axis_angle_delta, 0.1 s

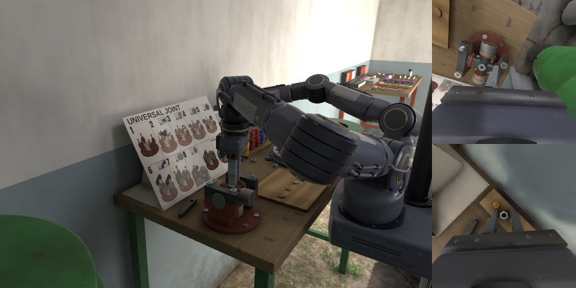R 747 -124 879, 34 40 -85, 76 -65 0, 26. L 361 343 1009, 0 0 -100, -31 95 0, 24. Base. Camera -43 1003 1375, 54 -77 -34, -82 -58 1

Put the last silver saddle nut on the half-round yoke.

right position: 0.0 0.0 -0.1
left position: 0.0 0.0 0.3
base: 0.0 0.0 0.0
